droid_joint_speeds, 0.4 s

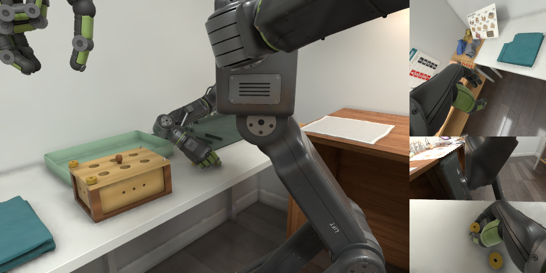R joints 30 38 -68 102 89 -108 -61, 168 -197 773, -44 -49 -75, -74 67 0, 10, tips 17 29 125, 16 64 125, 6 45 63, -10 43 56, -22 42 51. L joints 73 138 -45 128 110 -72 19, 207 482 1176, 1 0 -100, -94 -33 -1, 34, tips 15 -22 124, 23 -71 125, 7 -71 125, -10 -41 66, -21 -39 60. Torso joints 435. Base. Camera -26 768 1192, 22 -92 -31, -97 -22 -3

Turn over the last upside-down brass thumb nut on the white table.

[0.00, 0.00, 0.00, 0.00, 0.00, 0.00, 0.00, 0.76, 0.000, -0.033, 0.003, 0.000, 0.034, 0.003, 0.000, -0.003, 0.013, 0.001, -0.004, 0.010, 0.001, -0.003, 0.006, 0.00, 0.00, 0.00, 0.00, 0.00, 0.00, 0.00, 0.65, 0.000, 0.000, 0.000, 0.000, 0.000, 0.000, 0.000, 0.000, 0.000, 0.000, 0.000, 0.000, 0.000, 0.000, 0.000, 0.000, 0.000, 0.000, 0.000]
